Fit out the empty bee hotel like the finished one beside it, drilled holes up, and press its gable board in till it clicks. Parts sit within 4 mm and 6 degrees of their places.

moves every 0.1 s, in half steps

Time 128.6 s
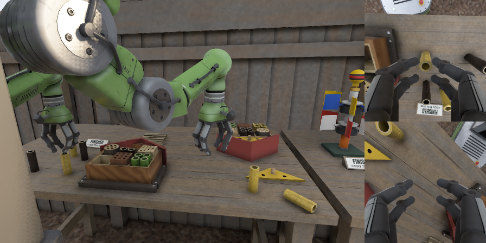C516 R525570414499600501414499449042t519471647i518529647m482529646r482471647e481520352 L393574430500600500401500516022t519519647i518481646m482481646r482519646e379523355

R608500447499498497500
R605498448
R604500449498498499500
R606498450
R606502450499498497500
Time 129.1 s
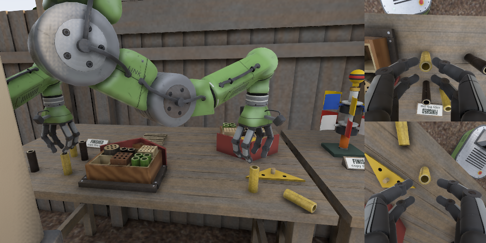C516 R552571401499600500415499447042t519471647i518529647m482529646r482471647e492518355 L394574430500600500401500516022t519519647i518481646m482481646r482519646e379524355

R603508451499498497500
R583534459499496497500
R561558471
R530562484
R509546494501498498500
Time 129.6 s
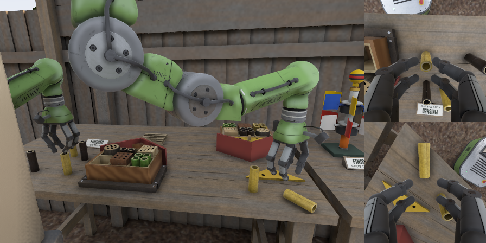C516 R572580392499600500416499446042t519471647i518529647m482529646r482471647e503519357 L394574430500600500401500516022t519519647i518481646m482481646r482519646e379524355

R498524499
hold
hold
hold
hold
hold
